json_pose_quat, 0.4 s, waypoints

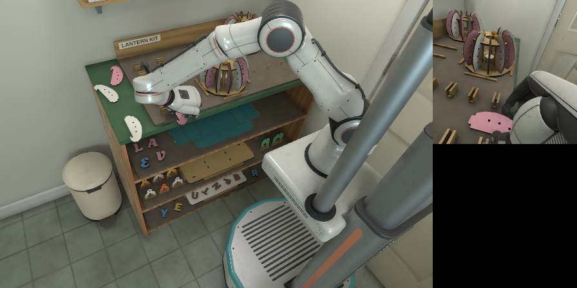R 537 318 896, 41 -6 -91, -14 -99 1, 26, tips 21 34 177, 22 100 178, 9 62 105, -14 57 94, -30 56 85. Base. Camera -261 678 1699, 54 -37 -75, -49 -87 7
{"arm": {"position": [0.537, 0.318, 0.896], "rotation": [0.018, 0.975, -0.067, 0.209], "gripper": 0.026, "thumb": [0.021, 0.034, 0.177], "index": [0.022, 0.100, 0.178], "middle": [0.009, 0.062, 0.105], "ring": [-0.014, 0.057, 0.094], "little": [-0.030, 0.056, 0.085]}, "base": [0.000, 0.000, 0.000]}

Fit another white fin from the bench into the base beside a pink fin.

{"arm": {"position": [0.535, 0.318, 0.926], "thumb": [0.022, 0.033, 0.177], "index": [0.021, 0.099, 0.178]}}
